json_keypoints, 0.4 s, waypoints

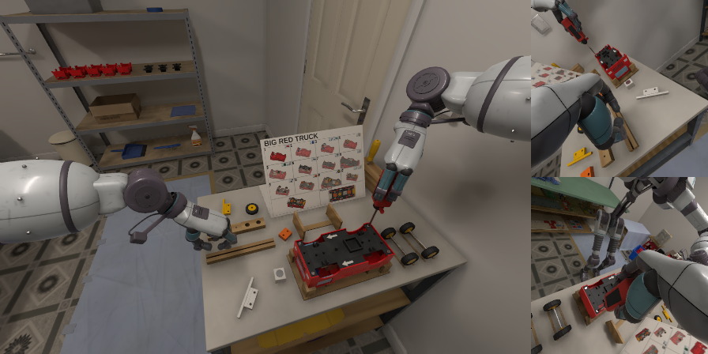R 609 -318 266, 0 0 -100, -78 63 0, 38, tips 11 26 152, 34 78 154, 10 90 155. L 517 151 116, 0 -1 -100, -12 99 -1, 4, tips 24 -41 134, 27 -76 136, 9 -54 93. Base. Camera 194 1 664, 75 2 -66, 2 -100 0
{"right": {"points": [608.6, -318.2, 385.9, 631.0, -336.2, 265.8, 586.1, -300.0, 265.9], "thumb": [10.9, 26.1, 152.0], "index": [34.4, 77.9, 154.3], "middle": [9.9, 90.4, 154.7]}, "left": {"points": [516.6, 151.3, 236.2, 515.5, 162.2, 116.1, 518.4, 138.9, 116.3], "thumb": [24.1, -41.1, 133.8], "index": [26.5, -75.9, 135.7], "middle": [8.9, -54.3, 93.1]}, "base": [0.0, 0.0, 0.000]}

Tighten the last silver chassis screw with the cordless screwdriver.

{"right": {"points": [608.3, -318.0, 385.8, 625.9, -330.5, 265.8, 590.7, -305.5, 265.8], "thumb": [32.0, 61.9, 142.0], "index": [30.8, 64.6, 149.4], "middle": [8.1, 71.3, 147.8]}, "left": {"points": [516.2, 151.7, 235.9, 515.1, 162.6, 115.9, 518.0, 139.2, 116.0], "thumb": [24.1, -41.0, 133.8], "index": [26.6, -75.4, 135.7], "middle": [8.9, -54.3, 92.7]}}
